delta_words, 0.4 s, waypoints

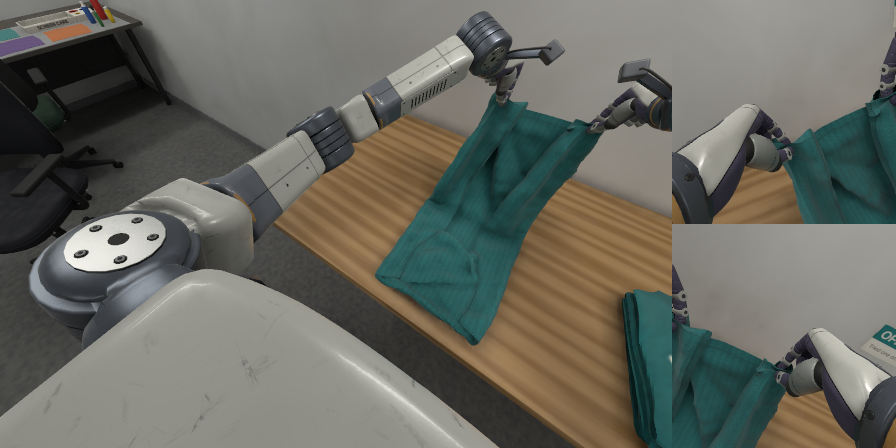R 544 311 478, 0 91 42, 58 -34 74, 0, tips 15 39 123, 17 52 124, 7 45 63, -10 43 56, -22 42 51. L 399 313 591, 40 91 10, -58 33 -74, 0, tips 15 -39 123, 16 -55 125, 7 -46 62, -10 -43 56, -22 -42 51. Base. Head 39 54. Camera 609, 0 81 58, 100 0 0

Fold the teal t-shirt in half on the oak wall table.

R right 2 down 8 away 3 tipaway 0t505534482i507469481r500500500l500500500 L right 1 down 8 away 3 tipaway 0t502484494i503515494m500500500r499499499l500500500 B500500500
